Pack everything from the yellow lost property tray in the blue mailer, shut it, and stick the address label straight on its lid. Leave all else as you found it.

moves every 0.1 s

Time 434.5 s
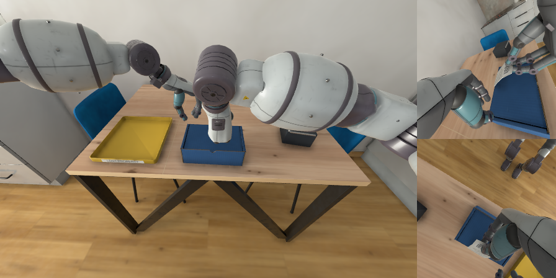C542 R509585359507549587496587451000t522549653i530565655m506565655e609552311 L482588381502600503414503449024t521464653i530420655m506420654e366522300 E504542

R483502498
R494500500499499500500
hold
R501500500
hold
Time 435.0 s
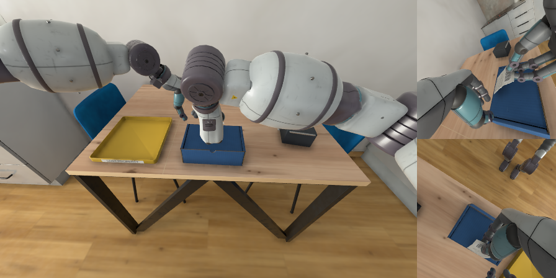C542 R505585359506550586497586450000t522549653i530565655m506565655e605552313 L482588381502600503414503449024t521464653i530420655m506420654e365522301 E504542

Re502493500
Re503480500
Re505469499
Re506465498
Re503466498
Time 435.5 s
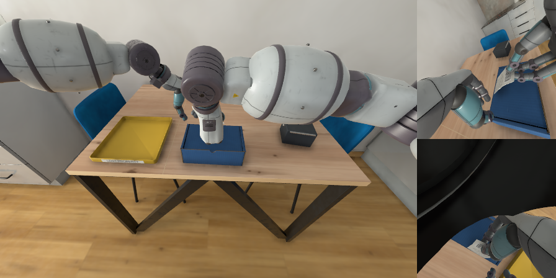C542 R505585359506550587497587450000t522549653i530565655m506565655e607542313 L482587381502600503414503449024t521464653i530420655m506420654e365522300 E504542

Re501466498
R499500500e502465497
Re501465496
Re499466496
hold
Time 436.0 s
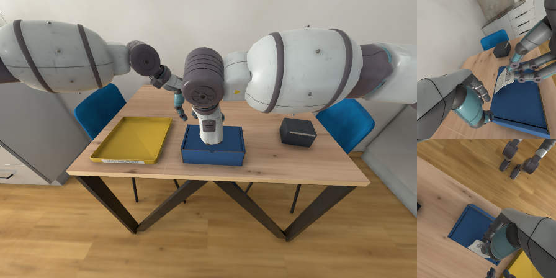C542 R505585359506550587497587451000t522549653i530565655m506565655e607525311 L482588381502600503414503449024t521464653i530420655m506420654e366522301 E504542

hold
hold
hold
hold
hold
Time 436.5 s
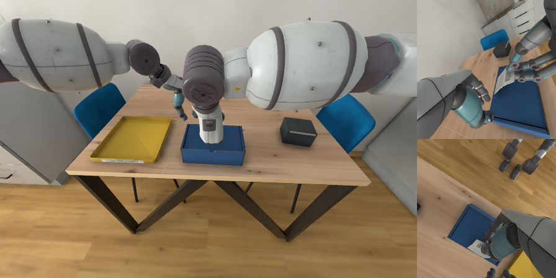C542 R505585359506550586497587450000t522549653i530565655m506565655e607523311 L482587381502600503414503449024t521464653i530420655m506420654e365522300 E504542

R502509499e503501499 L511501498
R504517497 L523501496
R504520495 L535502494501500499500
R502517494 L538503493
R500514494 L539504493501500498500e521498516
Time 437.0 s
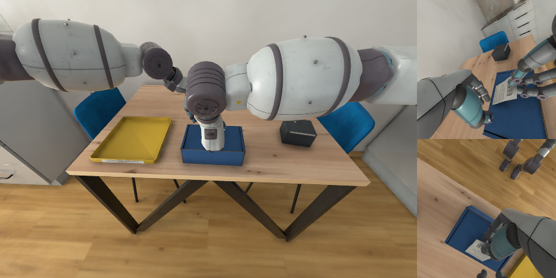C542 R506592357506550586497587450000t522549653i530565655m506565655e607527311 L493589379503600504414504449024t521464653i530420655m506420654e372520305 E504542

R499511494 L535508494e520500515
R499507496 L524518496e514507512
R500503499 L513525497501500499500
L504524499
L501521499
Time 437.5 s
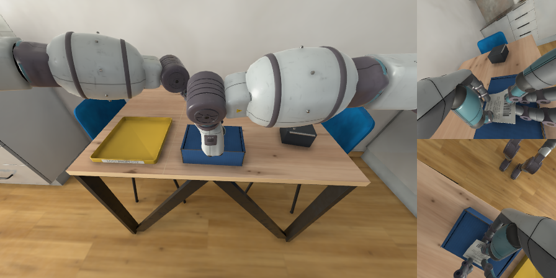C542 R506595356506550586497587450000t522549653i530565655m506565655e607528311 L504598377504600505414506449024t521464653i530420655m506420654e378522311 E504542

L500514500
L500513500
L499514500
hold
Lt500500501
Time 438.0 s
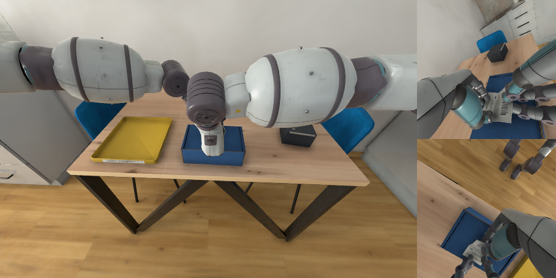C542 R506596356506550586497587450000t521549653i530565655m506565655e608529312 L504599377504600505414506449024t521464652i530420655m506419655e379523312 E504542

L500513501
Lt500501501
Rt501506498i500496498m500498499
Rt500501500i500499500m500499500
Rt500499500i500501500m500501500 Lt501501501
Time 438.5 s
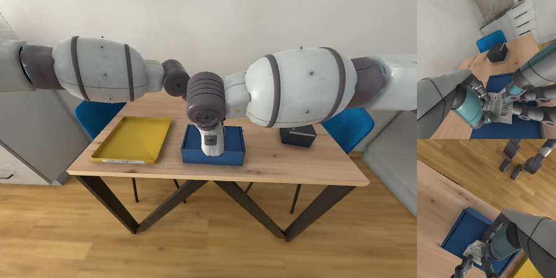C542 R506596356506550586497587450000t521549653i530566655m505566655e608529312 L505599377503600505414505449024t521464653i530420655m506419655e380523312 E504542

hold
Rt500499500i500501500m500501500
Rt500499500i500501500m500501500 Lm501501500
Rt500495500i500505500m500505500 Lt501501501m500501500
Rt500492500i500514500m500510499
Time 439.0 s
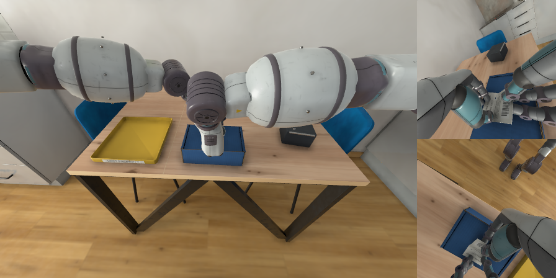C542 R506595356506550586497587450002t521546653i530569655m505569655e608529312 L504599377503600505414505449024t521464653i530420655m506419655e380523312 E504542

Rt500489500i500518500m500511499
Rt500493500i500513498
Ri500505498m501504499
R500501501i500497500
R500501499498499500500i500495501 Lt502501501
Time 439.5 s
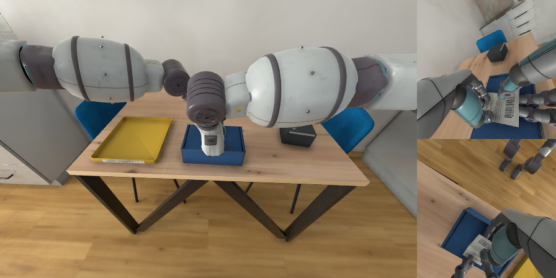C542 R506595356506550586497587450025t521537653i530584654m506581655e608529312 L505599377503600505414505449024t521464653i530420655m506420655e380523312 E504542

R500501495495499501500
R500501491491500501500i500497500m500498499
R500500488488500501500m500498500
R499499485486500501500i500498499 Lt500502500
R499498483485500501500 Lt499503500
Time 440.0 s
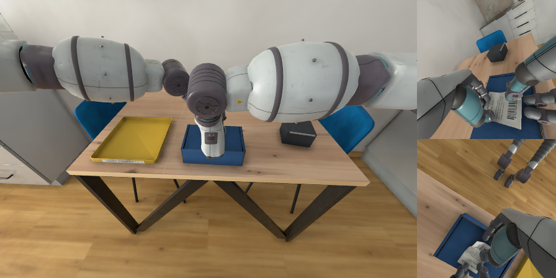C542 R506596351505562578496578438022t521536653i530579655m506580654e608529312 L505599377503600504414505449023t523463654i530420655m506420655e380523312 E504542

R499500488487500501500
Re500497500
R500501501
Lt499503501
hold
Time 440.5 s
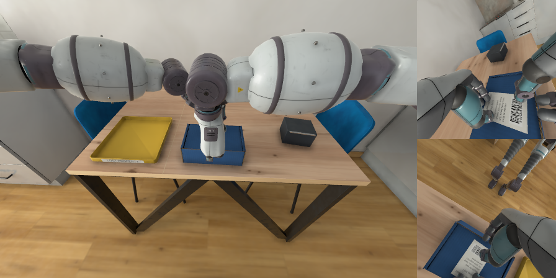C542 R505594347504570571495571430022t521536653i530579654m506579654e608528312 L505599377504600504414505449023t522464653i530420655m506420655e379522312 E504542

hold
hold
R500503502
R500504503 Lt499504501
hold
Lt498504502
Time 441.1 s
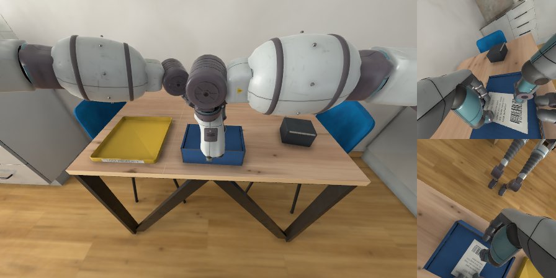C542 R505595347504570571495571430022t521536653i530579654m506579654e608528312 L505599377504600504414505449023t522464653i530420655m506420655e379522312 E504542

hold
hold
R504498494t500499500i500502500m500502500 L499512502499500502500
R508494486t500495500i500506500m500505500 L500510502498500503500t498505501
R517491482501499500500t500492500i500509500m500508500 L500503502499500501500
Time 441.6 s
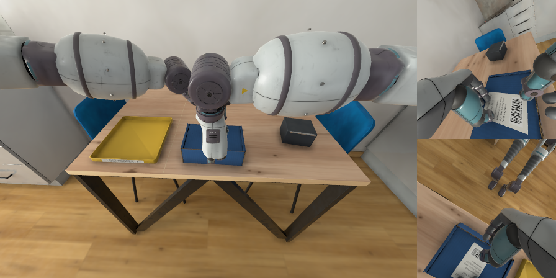C542 R507593343504570571495571430028t521534653i530582654m506583654e610527310 L505599377501600502414502449023t522464654i530420655m506420655e381521313 E504542

R527490484502497500500t500489500i500511500m500510500 L499496499502500498500t497505500
R537490491503495500500t500490500i500509500m500509500 L497490494t498505500
R544490498504493500500e544498467 L498485487t499501499
R548491502505492500500e546498462 L499490482t501497499
R548492504505492500500e544500460 L499499479
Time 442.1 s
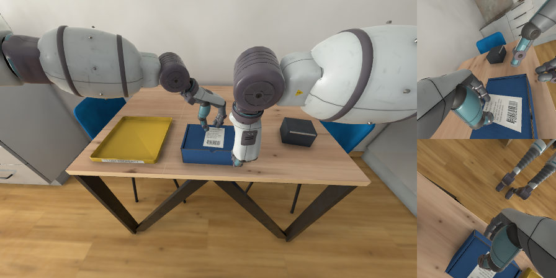C542 R527588340496565576502576435049t521523653i530593654m506593654e629526297 L504594371503600505414505449026t520466653i530420655m506420655e378519310 E504542

R547494504505493500500e542503458 L499510482t501497500
R547493505505493500500 L499516489500500499500
R548492505505493500500 L499518495500500498500
R546493504504493500500 L499516498501500498500e494513499
R539494503504494499500 L500512500499500501500t501500500m500499500
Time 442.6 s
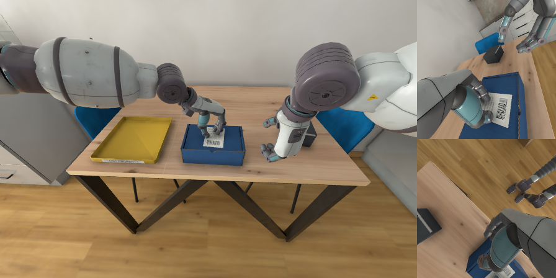C542 R549584343485559579510581442050t521523653i530593654m506593654e650530274 L504599368505600506414507449023t520463653i530420655m506420655e375521309 E504542

R529497503503495499500 L501511501497500504500
R516500504 L501504501
L500498499500500499500t503502501
L498493491
L498490483501500498500
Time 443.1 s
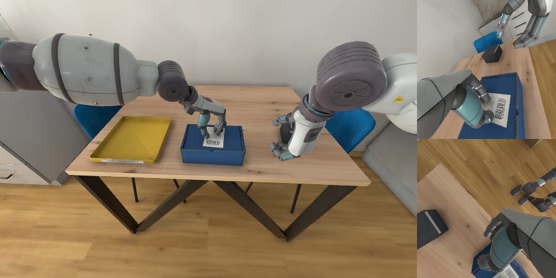C542 R555584343483558580512582444050t521523653i530593654m506593654e655531265 L504598365503600503414504449025t522465654i530420655m506419655e376520308 E504542

L498495478
L499505479t499500500
L499514486501500498500e492510496
L499517493e493514498
Re500497499 L499513498499500501500e501508502
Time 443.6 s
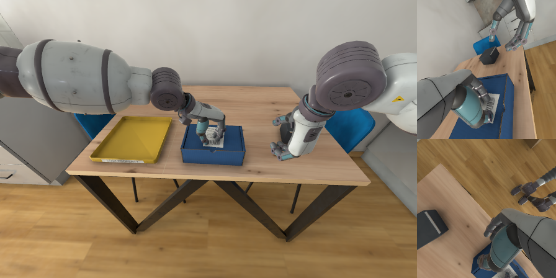C542 R555583343483557580512582444050t521523653i530593654m506593654e655531266 L503599358505600505414507449023t520463653i530420655m506419655e372521306 E504542

L501510500497500504500e510499507
L502504502t502503501
L502498501500500499500t502504501
L507496502
L513496502502500498500t502502500
